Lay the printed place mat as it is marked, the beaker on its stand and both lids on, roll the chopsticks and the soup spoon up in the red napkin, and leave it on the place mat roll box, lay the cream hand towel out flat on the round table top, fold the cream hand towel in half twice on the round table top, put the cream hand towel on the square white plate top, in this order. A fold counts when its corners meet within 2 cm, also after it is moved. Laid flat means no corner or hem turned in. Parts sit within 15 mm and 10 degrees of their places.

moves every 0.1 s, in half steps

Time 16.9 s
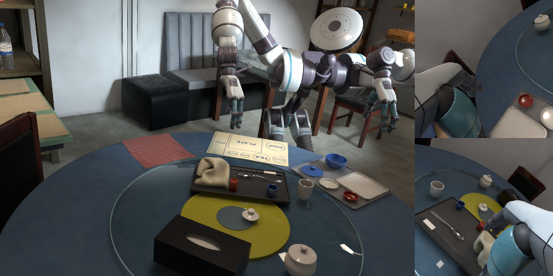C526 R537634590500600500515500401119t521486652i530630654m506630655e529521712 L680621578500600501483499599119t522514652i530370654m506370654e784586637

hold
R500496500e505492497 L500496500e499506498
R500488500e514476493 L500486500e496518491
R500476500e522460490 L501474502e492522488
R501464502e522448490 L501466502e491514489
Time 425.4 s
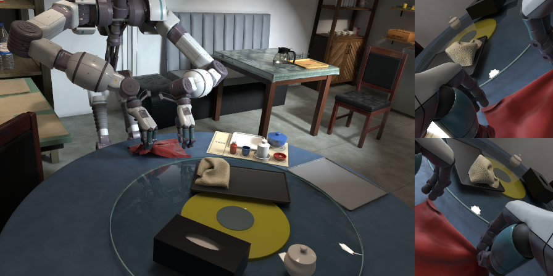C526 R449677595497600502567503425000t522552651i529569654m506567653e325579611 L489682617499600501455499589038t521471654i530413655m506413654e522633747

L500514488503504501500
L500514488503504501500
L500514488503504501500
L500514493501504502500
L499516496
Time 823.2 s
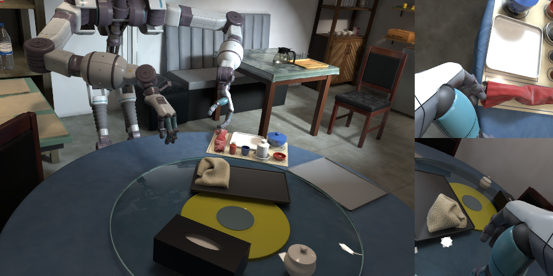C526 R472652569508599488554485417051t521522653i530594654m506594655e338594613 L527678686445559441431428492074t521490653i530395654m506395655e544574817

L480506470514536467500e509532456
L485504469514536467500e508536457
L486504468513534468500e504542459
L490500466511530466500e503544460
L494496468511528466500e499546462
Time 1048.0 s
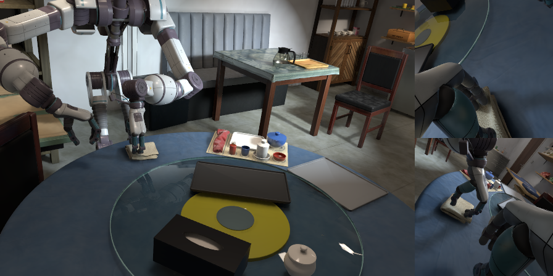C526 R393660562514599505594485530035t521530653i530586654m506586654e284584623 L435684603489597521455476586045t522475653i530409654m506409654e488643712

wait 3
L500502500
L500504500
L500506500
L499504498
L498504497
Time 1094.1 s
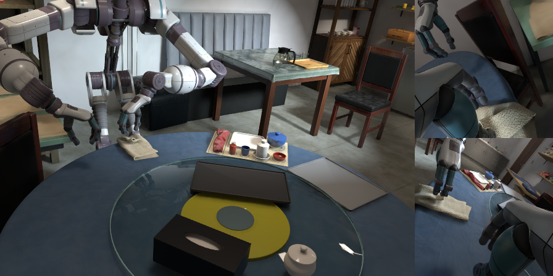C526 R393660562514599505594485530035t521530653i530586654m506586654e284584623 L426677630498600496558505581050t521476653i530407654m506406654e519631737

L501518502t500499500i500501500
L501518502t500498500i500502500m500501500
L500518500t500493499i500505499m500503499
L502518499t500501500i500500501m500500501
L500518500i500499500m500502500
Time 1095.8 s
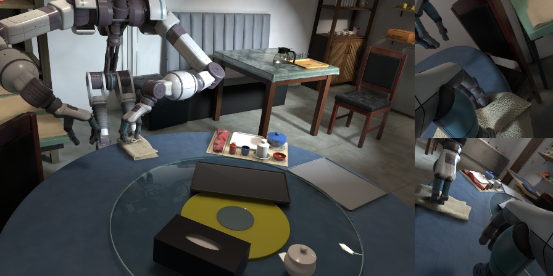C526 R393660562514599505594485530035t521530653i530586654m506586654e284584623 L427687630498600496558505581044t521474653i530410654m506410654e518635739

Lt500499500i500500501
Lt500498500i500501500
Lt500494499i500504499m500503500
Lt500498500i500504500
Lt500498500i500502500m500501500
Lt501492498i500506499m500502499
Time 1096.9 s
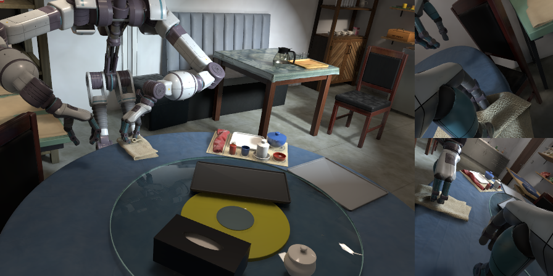C526 R393660562514599505594485530035t521530653i530586654m506586654e284584623 L427687630498600496558505581028t522465653i530418654m506415654e518635739

Lt499503501i500498501m500502501
Lt500499500i500501500m500502500
Lt500499500m500501500
Lt500494499i500505499m500502499
Lt501490498i500507498m500503499
Lt501485496i500510497m500505498
Lt501486496i500509497m500505498
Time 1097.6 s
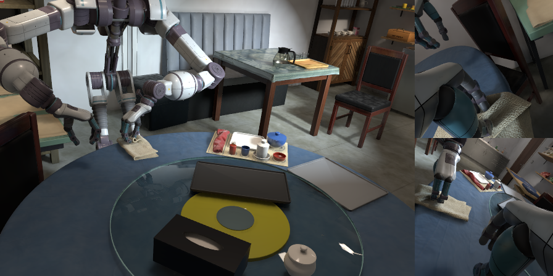C526 R393660562514599505594485530035t521530653i530586654m506586654e284584623 L427687630498600496558505581013t522456651i530425653m506420653e518635739

Lt501490497i500506499m500504499
Li500504500m500503500
Lt500494498i500505499
Lt500493499i500506499m500503500
Lt501493498
Lt501492498i499507498m500503500
Lt501491497i499508497m500503499
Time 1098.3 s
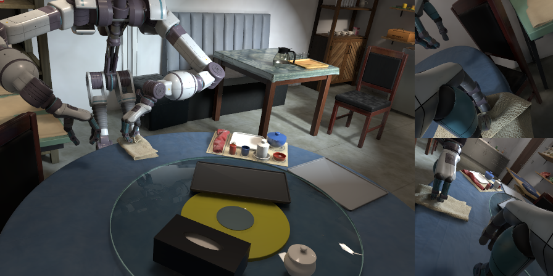C526 R393660562514599505594485530035t521530653i530586654m506586654e284584623 L427687630498600496558505581002t522450650i529429653m506427653e518635739

hold
Li500509497m500503499
hold
Lt501491497
hold
Lt501490497
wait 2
L499498498i500510497
L499494498
L498488497m500503500
L498484497502500499500
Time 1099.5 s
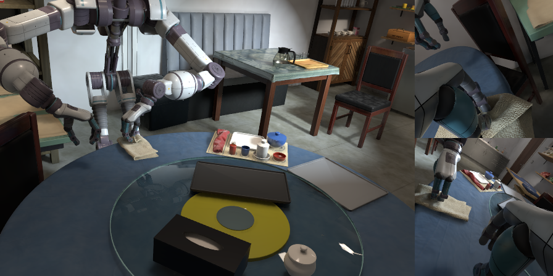C526 R393660562514599505594485530035t521530653i530586654m506586654e284584623 L427686630498600496558505581001t523451651i530429654m506428653e518634739

L495482496t501489496m500503499
L495480496503502498500i499510497
L494478494
L494476494502500499500
L494476494502500499500t501488496m500503499
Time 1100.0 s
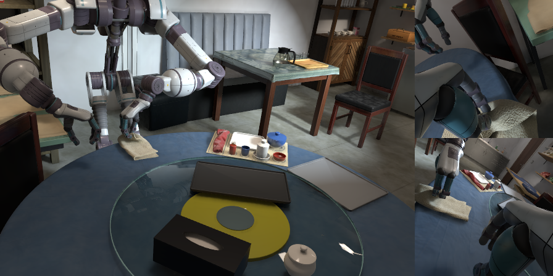C526 R393660562514599505594485530035t521530653i530586654m506586654e284584623 L425681629499600498558503581001t522451651i529430654m506429653e517632735

L494476494503500498500i500510496
L494476494
L494478494503500498500
L492478491503500498500
L488478489503500498500e493484471
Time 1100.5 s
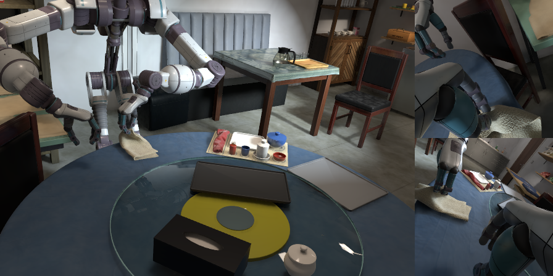C526 R393660562514599505594485530035t521530653i530586654m506586654e284584623 L424675627501600500558500581001t522451651i529430654m506429653e517630730

L482482488503500498500
L481482486505500497500
L481484486505500497500
L480482484505500497500
L481482486505500497500
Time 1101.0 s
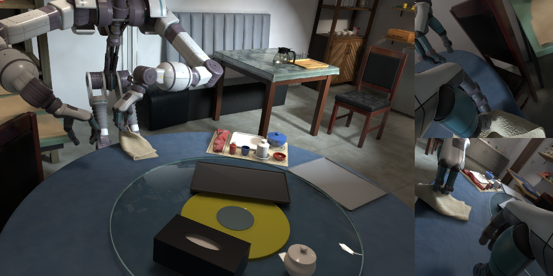C526 R393660562514599505594485530035t521530653i530586654m506586654e284584623 L420671624503600504558495581001t522451651i529430654m506429653e513627722

L480482484504500495500
L481484486504500495500
L479488485505500497500
L479490483505498497500
L479496483507498496500
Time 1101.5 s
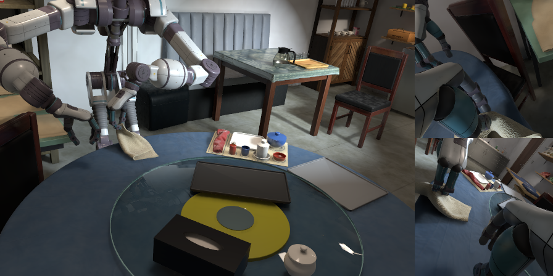C526 R393660562514599505594485530035t521530653i530586654m506586654e284584623 L415667620506599508558489581001t522451651i529430654m506429653e508625714

L476500482507498496500
L476504482507498496500t501487496
L476506482507498496500
L478506481506496494500
L478506481506496494500i500511496
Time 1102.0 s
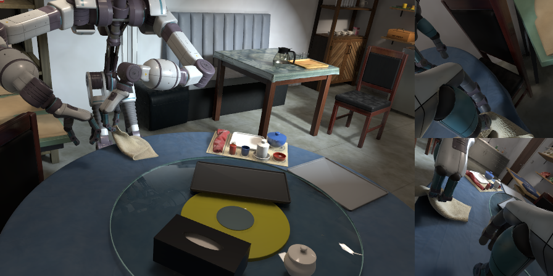C526 R393660562514599505594485530035t521530653i530586654m506586654e284584623 L410668616510598514556483581001t522451651i529430654m506429653e501623705

L475506480507498496500m500503499e470488465
L476508482507498496500
L479508483507498496500
L480510484507496496500
L483512485
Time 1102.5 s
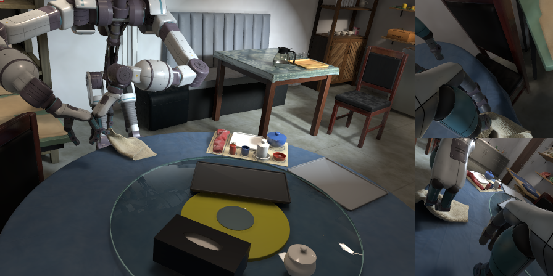C526 R393660562514599505594485530035t521530653i530586654m506586654e284584623 L404670611514597521552475581001t522451652i530430654m505429653e494621697

L482514488503498498500t501487495
L485516488503498498500
L485516488503498498500
L487516487503498498500
L485516488503498498500
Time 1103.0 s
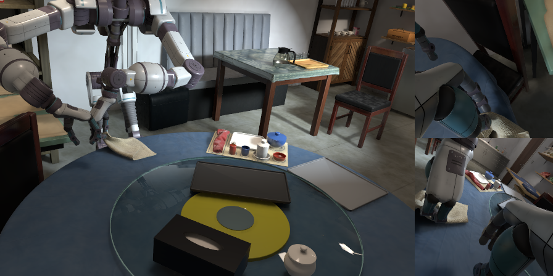C526 R393660562514599505594485530035t521530653i530586654m506586654e284584623 L400674608515596525550471582001t522451652i530430654m505430653e488622693

L484516487503498498500
L484516487502498496500
L487516487502498496500
L486512490503498498500
L490512492503498498500
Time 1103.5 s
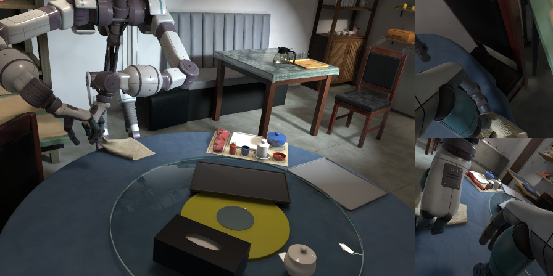C526 R393660562514599505594485530035t521530653i530586654m506586654e284584623 L397678605517594528548467581001t522451652i530430654m505430653e481622690

L491508494502498499500
L494506494
hold
hold
hold
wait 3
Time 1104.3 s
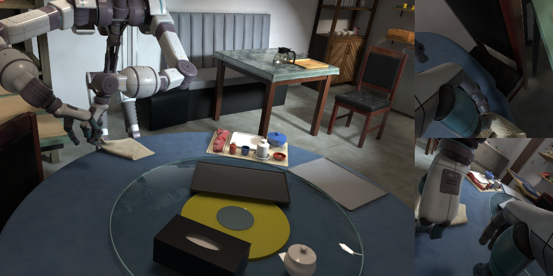C526 R393660562514599505594485530035t521530653i530586654m506586654e284584623 L395679604517594529547466582001t522451652i530430654m505430653e479623689

L500500500502500499500
hold
L501502497498498501500
L504504495497498502500
L506508494495496503500
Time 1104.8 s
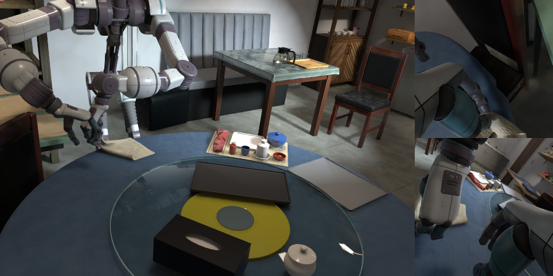C526 R393660562514599505594485530035t521530653i530586654m506586654e284584623 L396680604517594528546467582001t522451652i530430654m505430653e479623689

L507508493493496504500
L506512491493494504500
L506510491492494503500
L506512491492494503500
L506512491491496504500
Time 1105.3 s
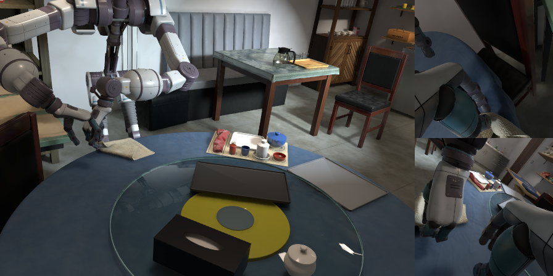C526 R393660562514599505594485530035t521530653i530586654m506586654e284584623 L397683601512597523543474586001t522451652i530430654m505430653e481626692

L508512490492494505500
L508510490493494504500e511506510
L507508493495496503500
L503506493494498502500t501489496i499510497
L501504497t501492498i500508498m501502500
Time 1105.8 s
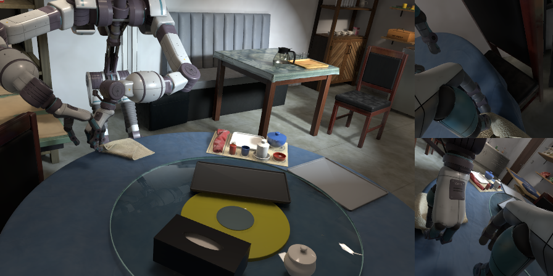C526 R393660562514599505594485530035t521530653i530586654m506586654e284584623 L398685599509598518540480589001t522451652i530430654m505430653e483628694

Lt501493498i500507498m501501500
Lt501496499i500504499m501500500
Lt500502500i500499499m500498500
Lt499507501i500496500m499496501
Lt499507501i500495500
Lt500506501
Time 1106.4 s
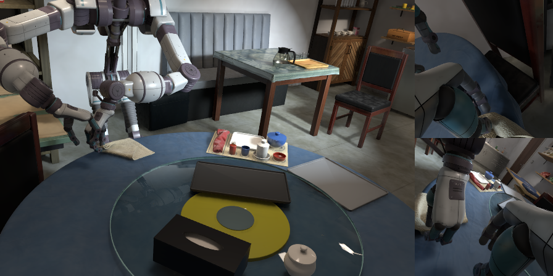C526 R393660562514599505594485530035t521530653i530586654m506586654e284584623 L398685599509598518540480589012t521458653i530426654m505426655e484628695

Lm500498500
Lt500504500i500497500m500496500
L500498500
Lt500502500m500498500
Lt500501500i500498500m500499500
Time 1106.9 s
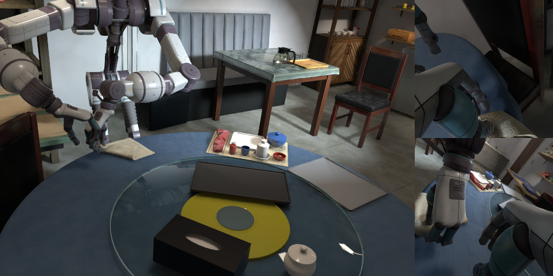C526 R393660562514599505594485530035t521530653i530586654m506586654e284584623 L398685599509598518540480589020t521462653i530422654m505422655e484628695

Lt500503500i500496500m500497500
hold
hold
Lt500502500m500498500
Lt500504500i500497500m500496500
L500498500
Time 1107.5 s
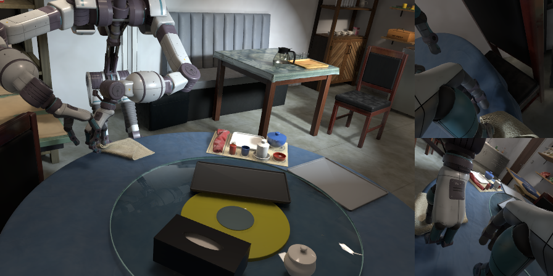C526 R393660562514599505594485530035t521530653i530586654m506586654e284584623 L398685599509598518540480589028t521466653i530418654m505417655e484628695

hold
Li500498500
Lt501503500i500496500m500497500
hold
hold
Lt500502500
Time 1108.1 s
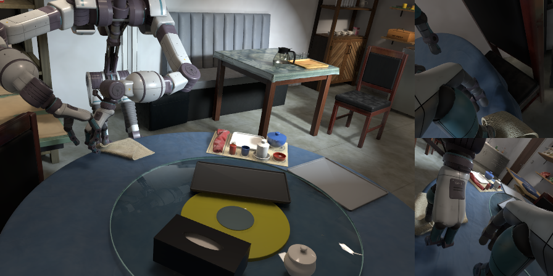C526 R393660562514599505594485530035t521530653i530586654m506586654e284584623 L398684599509598518540480589038t522471653i530412654m505413655e484628695

Lt500504500i500497500m500496500
L500498500
hold
hold
Lt500504500i500496500m501497500
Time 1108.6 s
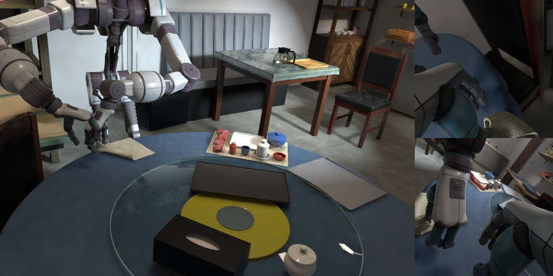C526 R393660562514599505594485530035t521530653i530586654m506586654e284584623 L398684599509598518540480589045t521475653i530409654m505408655e484628695

hold
Lm500498500
hold
L500496500
L501492502
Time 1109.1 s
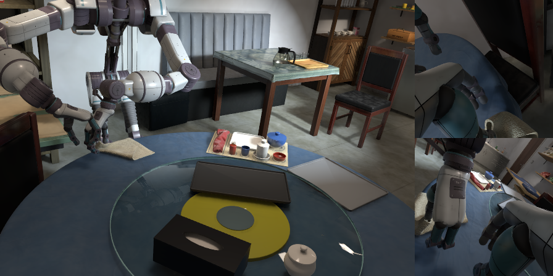C526 R393660562514599505594485530035t521530653i530586654m506586654e284584623 L398684599509598518540480589052t521478653i530406654m506406655e484628695

L504486502
L504482502
L506478501
L507474503
L508472505
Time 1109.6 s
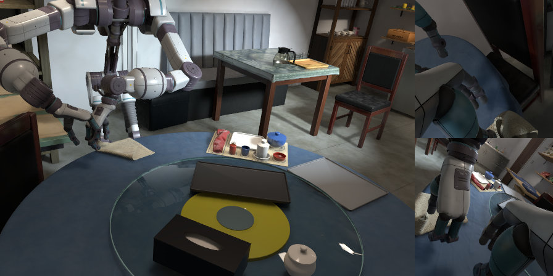C526 R393660562514599505594485530035t521530653i530586654m506586654e284584623 L400678600509598518540480589052t521478653i530406654m506406655e485626695

L506472506
L505472504
L505474504
L503484501
L500494500
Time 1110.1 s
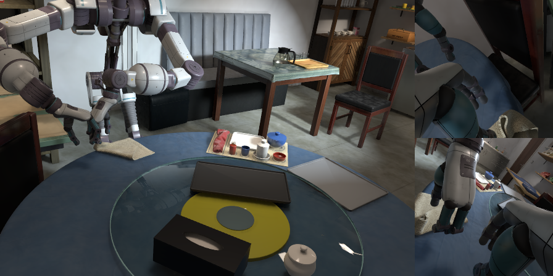C526 R393660562514599505594485530035t521530653i530586654m506586654e284584623 L401673601509598518540480589052t521478653i530406654m506406655e488624694

L500500500
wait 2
L502490503500498500500
L505482508
L508480516497496502500e521494510
L509486525494492502500
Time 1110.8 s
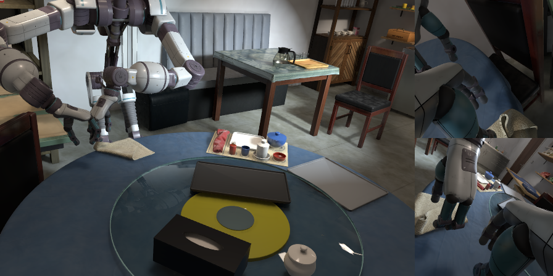C526 R393660562514599505594485530035t521530653i530586654m506586654e284584623 L402670602508598517539481590052t521478653i530406654m506406655e489623695

L512490533491490501500
L511494538489488502500
L512498540489488502500
L510500541489488502500
L510498541489488502500
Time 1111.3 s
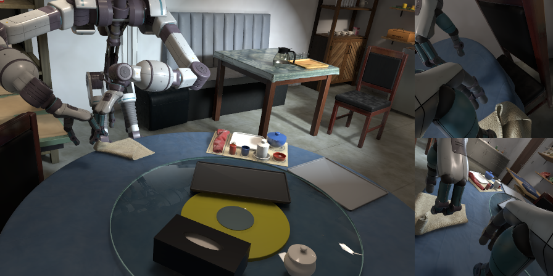C526 R393660562514599505594485530035t521530653i530586654m506586654e284584623 L404668611505600508530490595052t521478653i530406654m506406655e497627704

L511500543491486504500
L510498541489486502500
L513500542489488502500
L510498541489488502500e522516541
L513500542489486502500e520516542
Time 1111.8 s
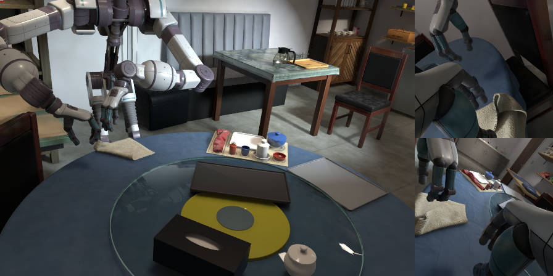C526 R393660562514599505594485530035t521530653i530586654m506586654e284584623 L407668622502600499519500598052t521478653i530406654m506406655e502633715

L510498541489486502500
L510500541489488502500
L510498541489488502500
L511500543489488502500
L510500541489486502500
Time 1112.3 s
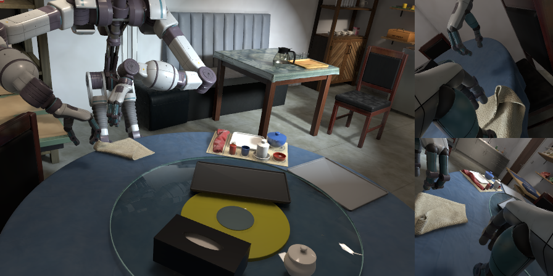C526 R393660562514599505594485530035t521530653i530586654m506586654e284584623 L409668632501599489508511599052t521478653i530405654m506406655e506639726

L510500541488486500500t500502500i500499500m500498499
L509500539488488500500t500505500i500495500m500495499
L509504539488488500500t500508500i499492500m500492500e510518541
L509510539488488500500
L508514538488490500500i500497500
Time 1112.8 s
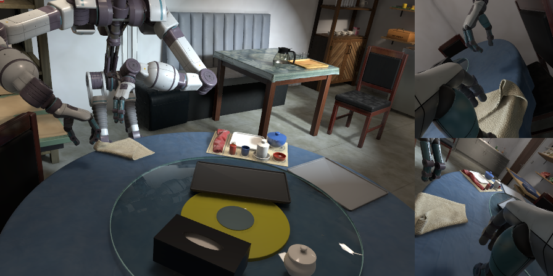C526 R393660562514599505594485530035t521530653i530586654m506586654e284584623 L412668641501598479496521598066t521485653i530398654m506399654e507644737

L508516538489490498500
L507516536489490498500
L505520537489490498500
L506520534489490498500e498520542
L506520534489490498500e497518540
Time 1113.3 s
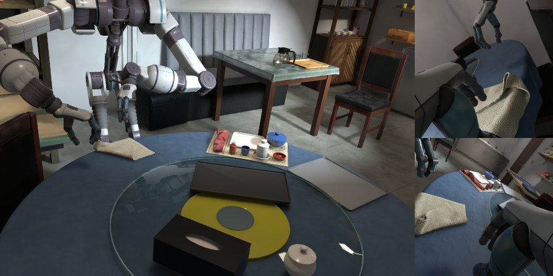C526 R393660562514599505594485530035t521530653i530586654m506586654e284584623 L414672650505595469488531594068t521486653i530398654m506398654e507650749

L507518536489490498500e496518541
L507518536489490498500e495518544
L505520537488490496500e493518545
L506518534487490499500e492518543
L506520534487490499500e492516543
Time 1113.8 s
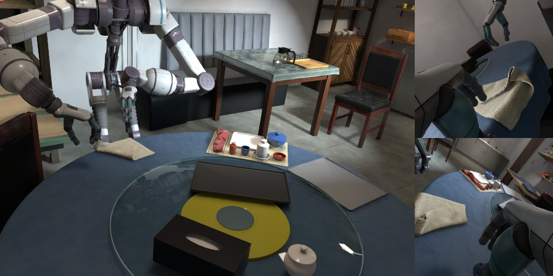C526 R393660562514599505594485530035t521530653i530586654m506586654e284584623 L415677659509591460481541589068t521486653i530398654m506398654e506654760

L506518532489490498500e494514538
L505514526492492498500
L503512519494494499500
L502508513
L500504507499498498500
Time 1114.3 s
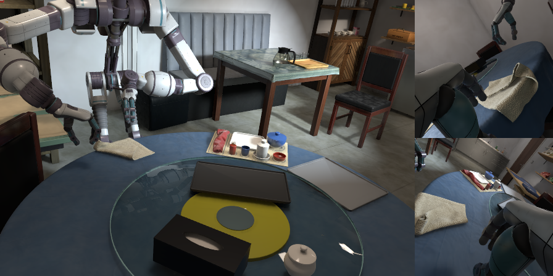C526 R393660562514599505594485530035t521530653i530586654m506586654e284584623 L417680665513588454476547585068t521486653i530398654m506398654e504657767

hold
hold
L498504494497498499500t500498500i500502500m500502500
L495506489496494498500t500495500m500501500
L492512484493488497500t500498500m500501500
